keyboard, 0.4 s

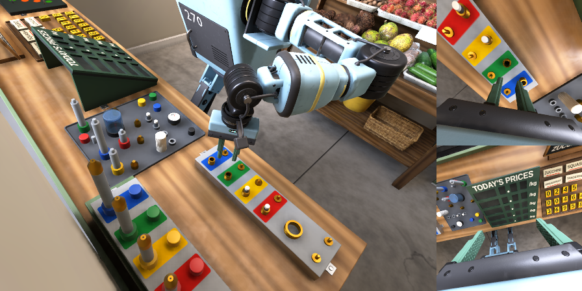R -381 201 837, 0 100 0, -69 0 72, 110. L 84 488 419, 0 100 -1, -99 0 16, 28. Base. Camera 575, 9 73 67, 99 -12 0

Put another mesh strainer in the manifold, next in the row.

L> a65 f5 w67 q6
